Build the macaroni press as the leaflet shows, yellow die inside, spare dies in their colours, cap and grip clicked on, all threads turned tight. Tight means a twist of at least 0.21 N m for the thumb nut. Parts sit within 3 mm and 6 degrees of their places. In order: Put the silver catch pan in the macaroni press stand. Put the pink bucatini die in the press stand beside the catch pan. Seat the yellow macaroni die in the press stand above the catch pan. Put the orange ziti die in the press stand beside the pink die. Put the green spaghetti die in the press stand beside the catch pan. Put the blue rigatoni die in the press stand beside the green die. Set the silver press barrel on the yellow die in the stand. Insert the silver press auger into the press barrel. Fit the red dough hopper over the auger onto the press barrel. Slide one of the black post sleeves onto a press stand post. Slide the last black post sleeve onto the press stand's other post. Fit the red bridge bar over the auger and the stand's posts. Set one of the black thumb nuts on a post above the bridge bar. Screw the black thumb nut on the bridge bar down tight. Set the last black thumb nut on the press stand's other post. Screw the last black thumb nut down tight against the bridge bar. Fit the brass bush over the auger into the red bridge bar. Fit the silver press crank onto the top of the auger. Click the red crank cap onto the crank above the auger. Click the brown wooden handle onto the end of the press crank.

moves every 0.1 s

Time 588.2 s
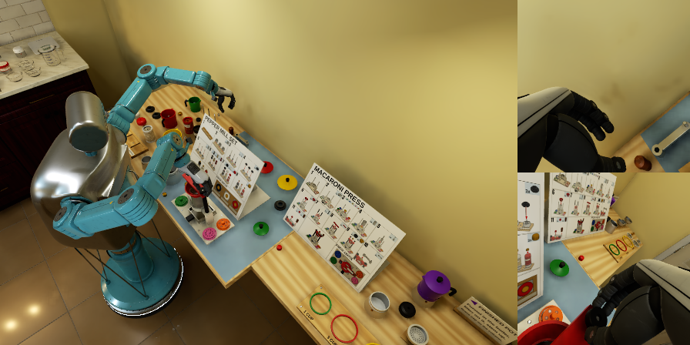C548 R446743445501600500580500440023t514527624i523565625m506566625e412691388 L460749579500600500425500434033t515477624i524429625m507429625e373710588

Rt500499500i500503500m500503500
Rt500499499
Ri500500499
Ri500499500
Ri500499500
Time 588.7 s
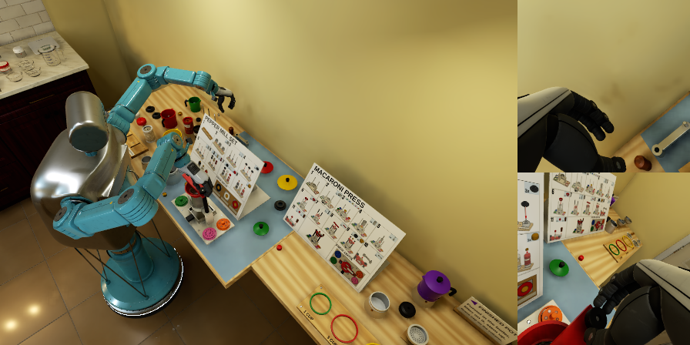C548 R446743445501600500580499440028t514526623i523567624m506569625e412691388 L460749579500600500425500434033t515477624i524429625m507429625e373710588

R500500500500489500500e495494492
R500500500500470500500
R500500500501456500500e491503460
R500500499501451501500
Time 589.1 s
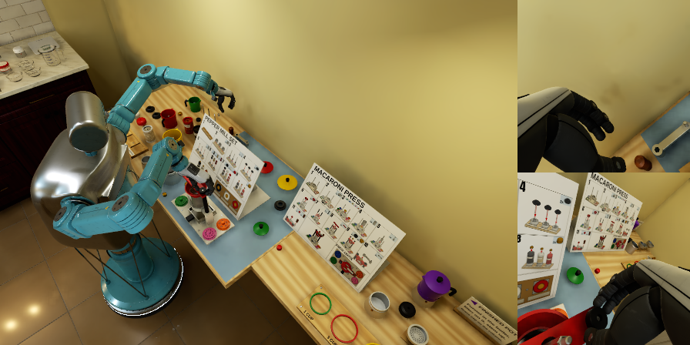C548 R446743445500600500596500472027t514526623i523567625m506569625e409690379 L460749579500600500425500434033t515477624i524429625m507429625e373710588

R500500500500450500500
R500500500500450500500t500499501i500501500
R500500500500450500500t500498501i500502500
R500500500500450500500i500503501e495524473
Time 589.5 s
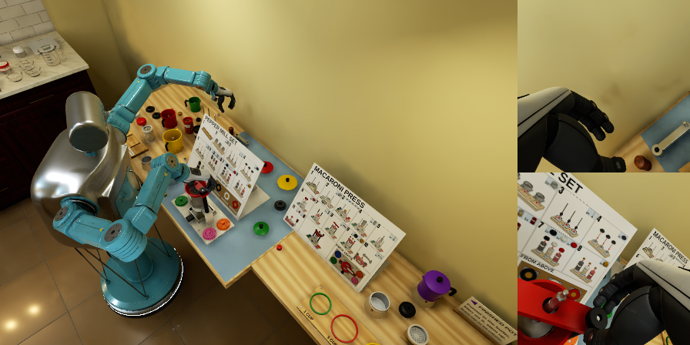C548 R446743445500600500590500543029t514525624i524568625m506569625e407700363 L460749579500600500425500434033t515477624i524429625m507429625e373710588

R501500500500450500500m500501501
R501499500501450500500t501499500
R500500499500450500500
R501500499500450500500
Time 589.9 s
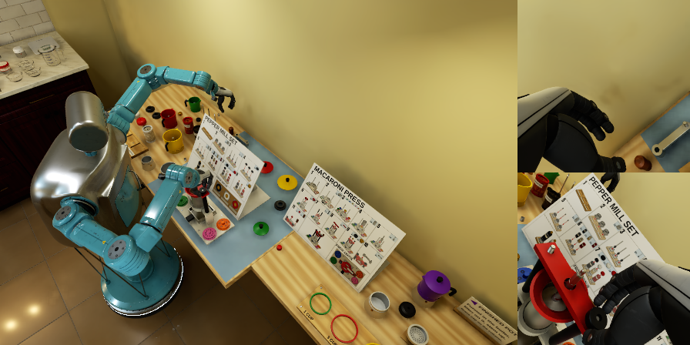C548 R446743445499600500540500592032t515523624i524570625m506570626e408710359 L460749579500600500425500434033t515477624i524429625m507429625e373710588

R500500500500460500500
R500501501501479500500
hold
hold
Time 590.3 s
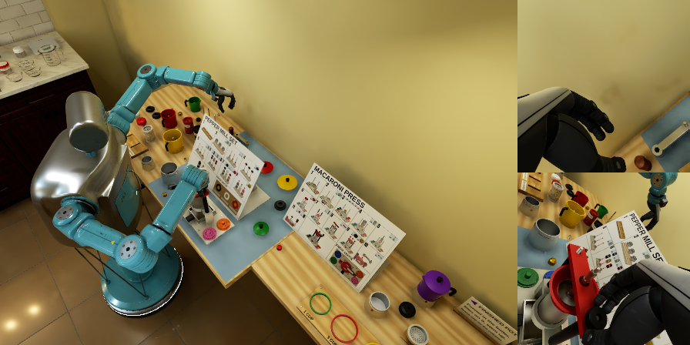C548 R446743445499600501505499600032t515523624i524570625m506570626e411715363 L460749579500600500425500434033t515477624i524429625m507429625e373710588

Rt500504501i500495500m500494500
hold
Rt500505500i500494500m500494500
Rt500506500i500494500m500494500
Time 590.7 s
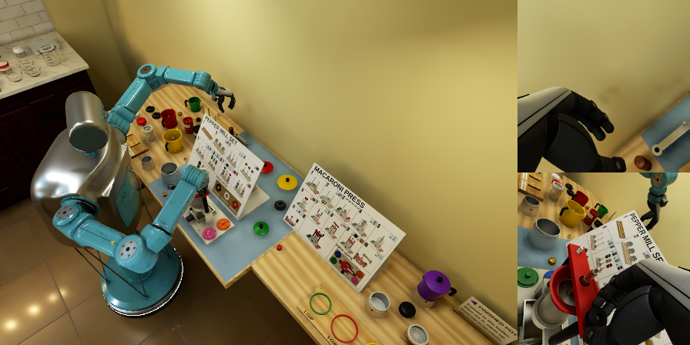C548 R446743445499600501505499600023t515527625i524565626m506565626e411715363 L460749579500600500425500434033t515477624i524429625m507429625e373710588

Rt500506500i500499500m500499500
Rt501510497i499495498m500495497
Rt502519493i499491496m499491495
Rt503526490i498486495m499487494
R500499500499512500500
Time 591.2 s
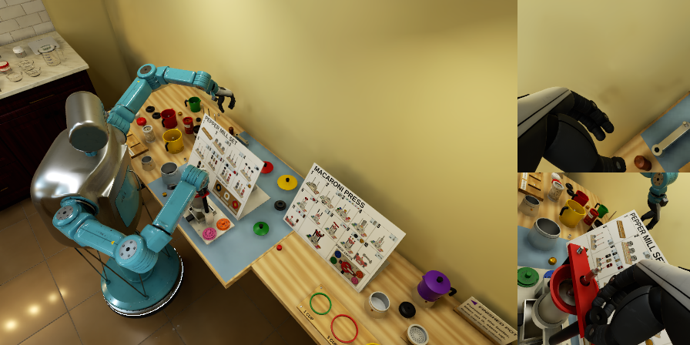C548 R446743445499600501505499600019t515530624i524564625m506563625e411715363 L460749579500600500425500434033t515477624i524429625m507429625e373710588

R500499500499533500500e487482485
R500499500500549499500
R500499500500553499500t505522492i498489496m500490496
R501499500501544500500t509525491i498488496m500488495
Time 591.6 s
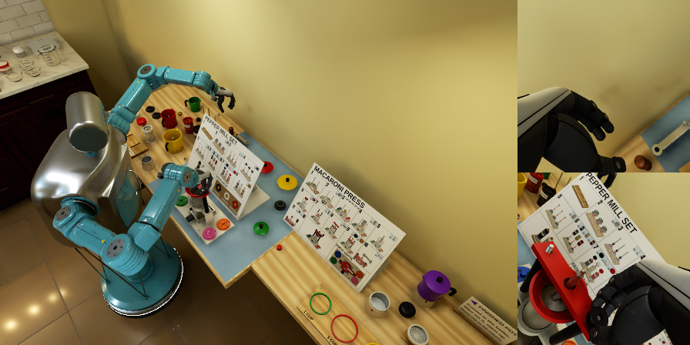C548 R446743445500600499559500580017t509530624i524562625m506563625e406706359 L460749579500600500425500434033t515477624i524429625m507429625e373710588

R501499500501525500500t511525491
Rt513525492i497490497
Rt514525491m498487494
hold
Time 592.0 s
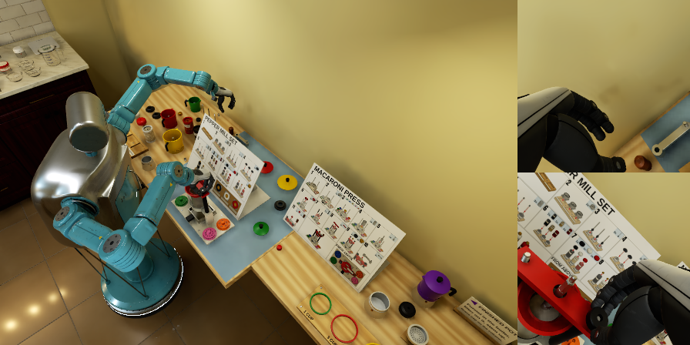C548 R446743445500600500575500566017t507531623i524561625m507563625e406703359 L460749579500600500425500434033t515477624i524429625m507429625e373710588

R501499499500502500500t516525490
R501499499500509500500
R501499500500516500500
R500499500500513500500t516525491i498488496
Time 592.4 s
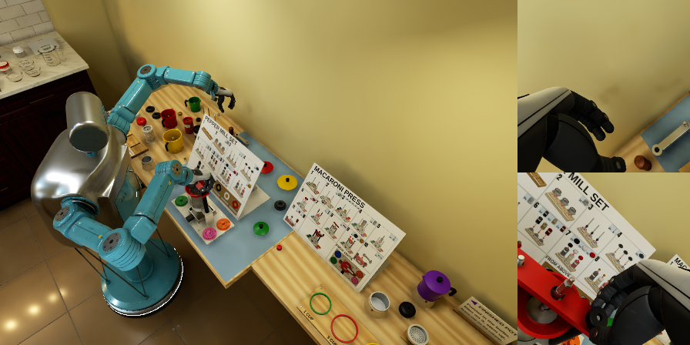C548 R446743445500600501582500558017t509530623i524562625m506563625e406702360 L460749579500600500425500434033t515477624i524429625m507429625e373710588

hold
R500499500500502500500
Rt516526490
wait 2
Rt514521493i497490496m500490496
Rt506508499i499496499m500496499
Rt500499500i500501500m500501500
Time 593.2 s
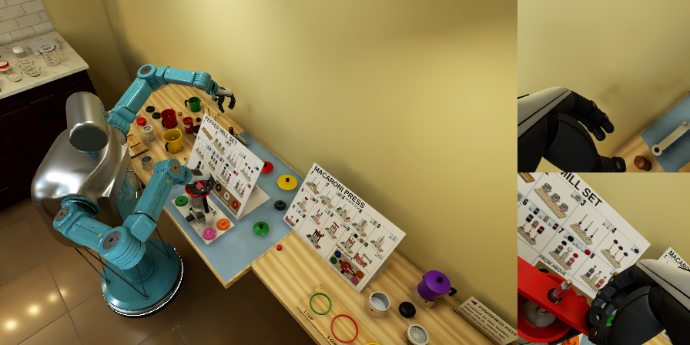C548 R446743445500600501584499554018t510530624i525562625m506563625e406701360 L460749579500600500425500434033t515477624i524429625m507429625e373710588

Rt500499500i500501500
Rt501499500i500502500m500502500
Rt501498500i500502500m500502500
Rt502495500i500505500m500505500
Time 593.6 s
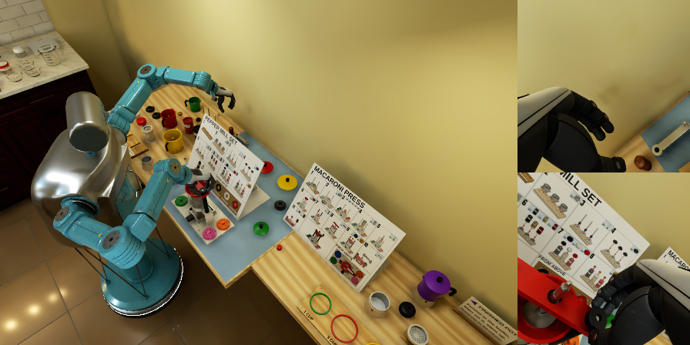C548 R446743445500600501584499553023t509527624i525564625m506565625e406701361 L460749579500600500425500434033t515477624i524429625m507429625e373710588

Rt505489500i500510500m500510500
Ri499510500m500510500
Rt504494500
hold
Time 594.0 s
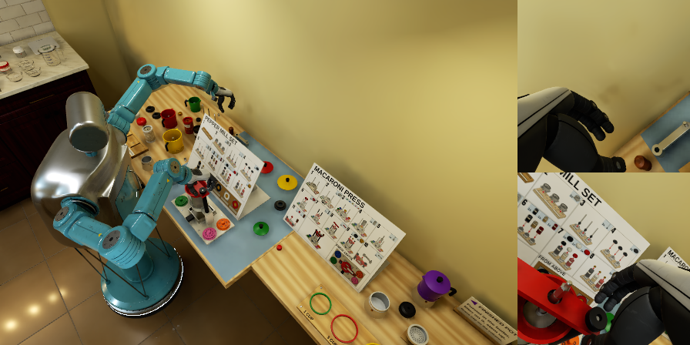C548 R446743445500600501585499553043t514517624i524575625m506576625e406701361 L460749579500600500425500434033t515477624i524429625m507429625e373710588

hold
R500499500i500501500
R500493500
R500485500
R503480500500501500500e497488504
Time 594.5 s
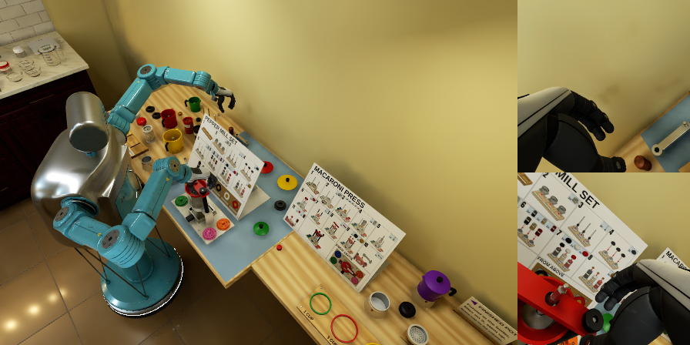C548 R446740445500600501585499553044t515517624i524576625m506576625e405700361 L460749579500600500425500434033t515477624i524429625m507429625e373710588

R506478500500502500500
R515479498500504500500
R524482497500506500500
R525487497500507500500
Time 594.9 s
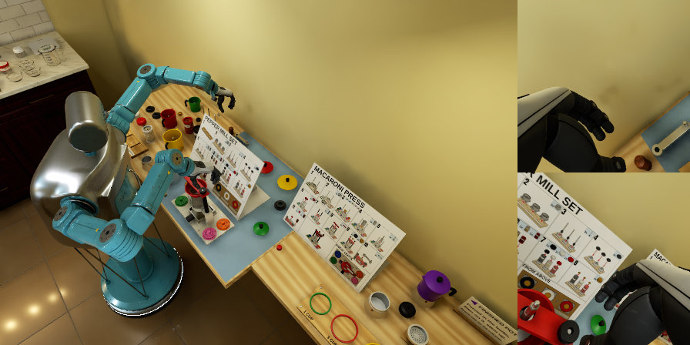C548 R452732444500600501587500548045t515517624i524576625m506576625e405696364 L460749579500600500425500434033t515477624i524429625m507429625e373710588

R520492498500506500500
R512496499
hold
hold
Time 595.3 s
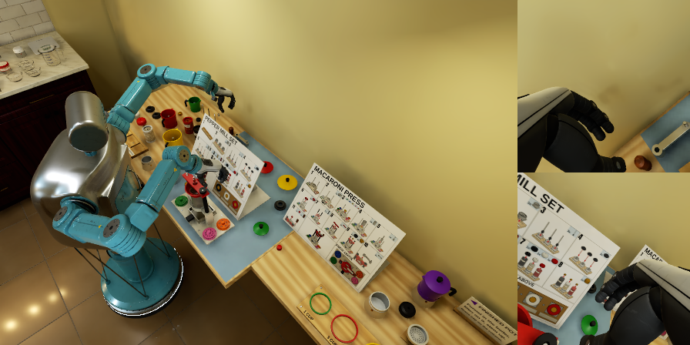C548 R458729443500600501590500544045t515517624i524576625m506576625e407695367 L460749579500600500425500434033t515477624i524429625m507429625e373710588

hold
B498502503
B493510514
B484522529
R498498504499500500500 B475533544
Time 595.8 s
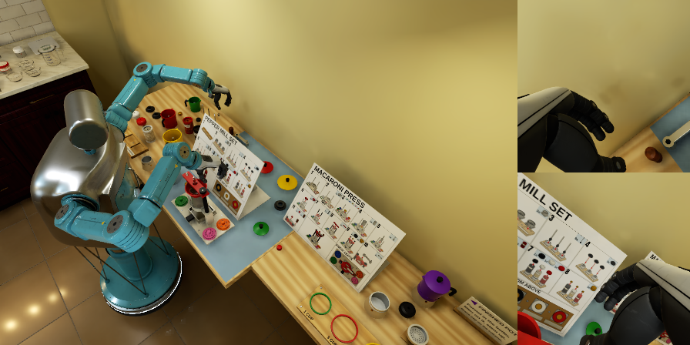C548 R456730452500600501588500548045t515517624i524576625m506576625e407696374 L453749588500600501428500431033t515477624i524429625m507429625e364710595

B468541555
B465545561
B464545562
B466542559
